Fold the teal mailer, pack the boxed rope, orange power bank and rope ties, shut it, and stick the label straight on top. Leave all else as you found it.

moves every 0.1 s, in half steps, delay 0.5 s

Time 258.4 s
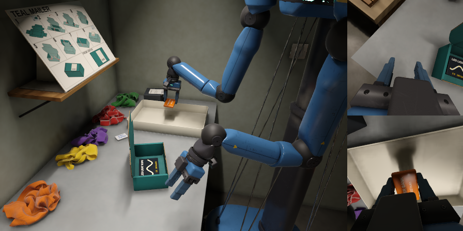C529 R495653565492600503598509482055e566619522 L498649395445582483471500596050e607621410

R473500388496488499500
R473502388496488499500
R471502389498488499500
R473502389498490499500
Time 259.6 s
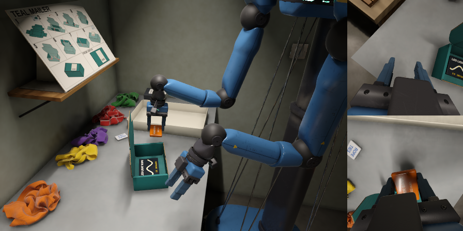C529 R478654492492600500599508507055e557618507 L498649395445582483471500596050e607621410

R497502455
hold
hold
hold
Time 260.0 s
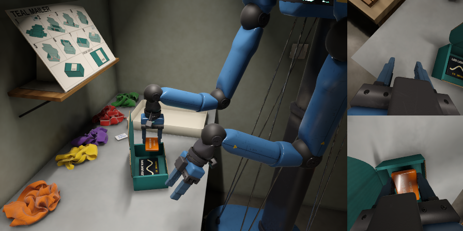C529 R476656468494600500599506511055e550614499 L498649395445582483471500596050e607621410

R500498500
hold
R496514499
R488542498
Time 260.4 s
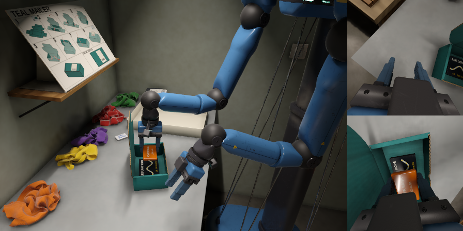C529 R475657460494600499599506512055e548613496 L498649395445582483471500596050e607621410

R486558498
R492558500
R498550501
R500540500500500500500
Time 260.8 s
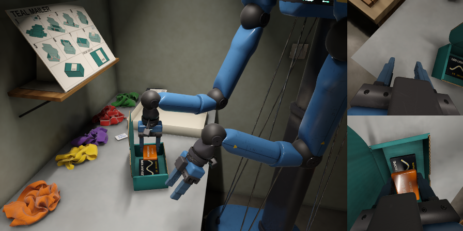C529 R475657460494600499599506512055e548613496 L498649395445582483471500596050e607621410

R500524500
hold
hold
hold
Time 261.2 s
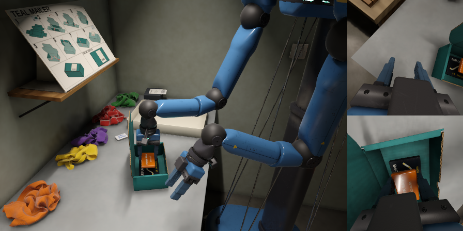C529 R473669459495600499599505512055e547613496 L498649395445582483471500596050e607621410

hold
R500500500500500500510
R501500498500500500508
hold
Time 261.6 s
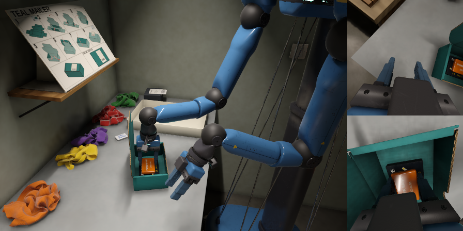C529 R473674460495600499599505512055e547613496 L498649395445582483471500596050e607621410

hold
R502490501
R508450502
R514412510
R517418541499500504500
R515442575497500510500
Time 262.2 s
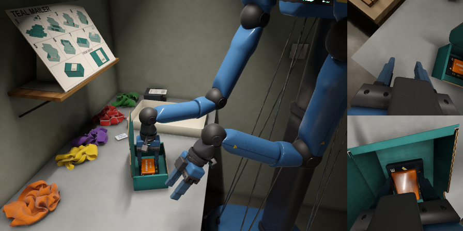C529 R473674459495600499599505512064e547613496 L498649395445582483471500596050e607621410

R512464600497500511500
R506476612497500511500
R505482616496500513500
R502484611498496514500
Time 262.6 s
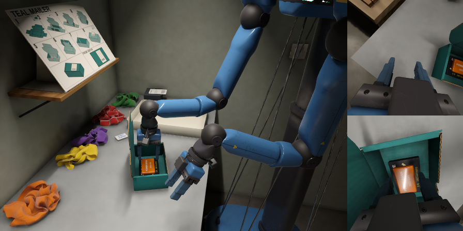C529 R474661461494600499599506512063e550614498 L498649395445582483471500596050e607621410

R487488605502480515500
R470496593506460514500
R455508566511442512500
R443516537514430510500
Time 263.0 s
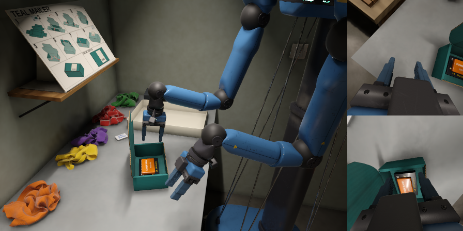C529 R476653483485599495598516512063e560619508 L498649395445582483471500596050e607621410

R437518523516424509500
R438520517519422508500
R439520515519422508500
R440518513517424507500
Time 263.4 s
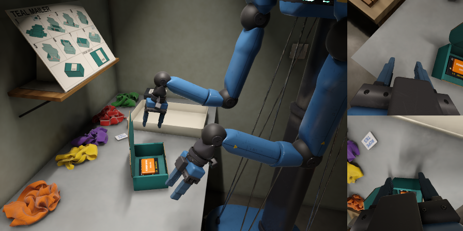C529 R472652505475597492591526533063e561619513 L498649395445582483471500596050e607621410

R441518516516424509500
R441518516516422509503
R441518516518422510500
R439518515518424510500
